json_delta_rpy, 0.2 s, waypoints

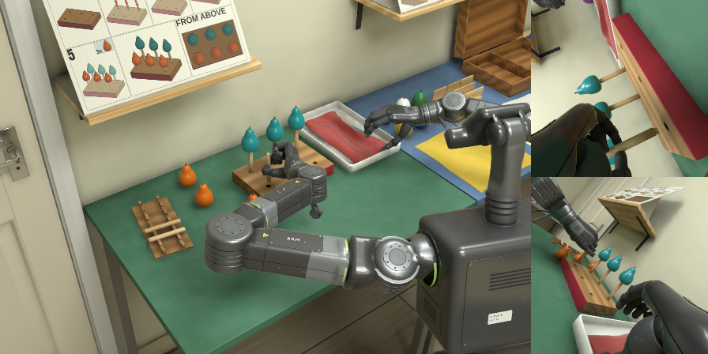R 644 32 95, 15 56 -82, 17 80 58, 62, tips 15 8 124, 21 85 125, 4 85 125, -13 86 121, -27 88 109. L 579 378 110, 60 73 -31, -78 63 -2, 1, tips 18 -34 106, 19 -57 108, 6 -43 67, -10 -40 61, -21 -40 55. Base. Camera -673 643 1083, 77 -16 -62, -21 -98 0

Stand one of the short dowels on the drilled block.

{"right": {"position": {"x": 0.0, "y": 0.1, "z": -0.1}, "thumb": {"thumb_x": 0.0, "thumb_y": -0.8, "thumb_z": 0.0}, "index": {"index_x": 0.0, "index_y": 0.2, "index_z": 0.0}, "middle": {"middle_x": 0.0, "middle_y": 0.2, "middle_z": 0.0}, "little": {"little_x": 0.1, "little_y": 0.0, "little_z": 0.0}}, "left": {"position": {"x": 0.6, "y": -0.1, "z": -7.0}, "rotation": {"roll": 0.8, "pitch": 0.3, "yaw": 0.0}, "grip": 0.00, "thumb": {"thumb_x": 0.1, "thumb_y": -1.0, "thumb_z": -0.5}, "index": {"index_x": 0.4, "index_y": 2.7, "index_z": -1.0}, "middle": {"middle_x": 0.0, "middle_y": 0.0, "middle_z": -0.1}, "ring": {"ring_x": -0.3, "ring_y": -0.3, "ring_z": 0.0}, "little": {"little_x": 0.5, "little_y": 0.0, "little_z": -0.1}}, "base": {"forward": -0.1, "left": -0.1, "turn_left": 0.0}}
